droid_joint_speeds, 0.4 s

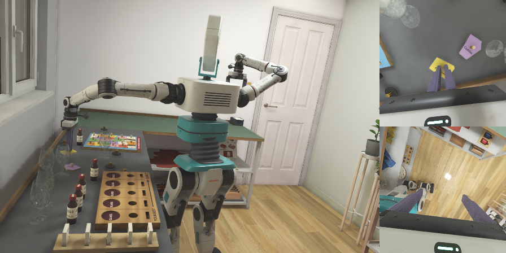R joints 17 124 12 115 -47 100 -152, 282 -374 423, 0 0 -100, 0 -100 0, 128. L joints 59 95 -85 73 -80 66 45, 293 680 68, 0 0 -100, -93 37 0, 11. Torso joints 376. Base. Camera -1315 864 614, 85 -49 -22, -47 -87 13

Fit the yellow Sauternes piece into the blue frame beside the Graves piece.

[0.00, 0.00, 0.00, 0.00, 0.00, 0.00, 0.00, 0.00, 0.05, -0.06, 0.17, 0.32, -0.22, 0.16, -0.30, 1.00, 0.000, 0.000, 0.000, 0.000]
